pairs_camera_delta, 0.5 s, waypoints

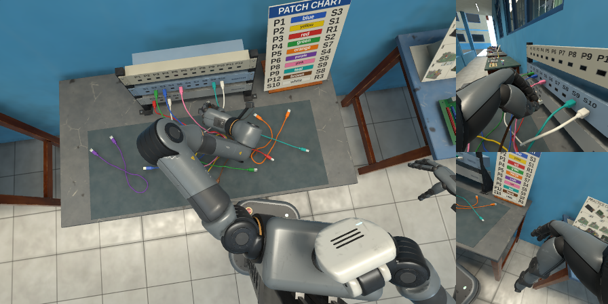R 677 103 969, -30 24 92, -7 -97 23, 96, tips 17 -13 122, 29 106 123, 6 107 125, -18 107 121. L -67 -172 1037, -20 -48 86, 97 5 26, 2, tips 18 -38 123, 24 -53 123, 6 -59 125, -14 -43 56. Base. Camera 1196, 0 -21 -98

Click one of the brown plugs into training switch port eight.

R: position x=+0 y=+0 z=+0 thumb thumb_x=+0 thumb_y=+0 thumb_z=+0 index index_x=+0 index_y=+0 index_z=+0 middle middle_x=+0 middle_y=+0 middle_z=+0 ring ring_x=+0 ring_y=+0 ring_z=+0 | L: position x=-12 y=-58 z=+27 rotation rx=+0.6 ry=+1.4 rz=+9.4 grip=-2 thumb thumb_x=+0 thumb_y=-13 thumb_z=-4 index index_x=+0 index_y=+3 index_z=-1 middle middle_x=+0 middle_y=+11 middle_z=-4 ring ring_x=+0 ring_y=+0 ring_z=+0 | base forward=+0 left=+0 turn_left=+0.0
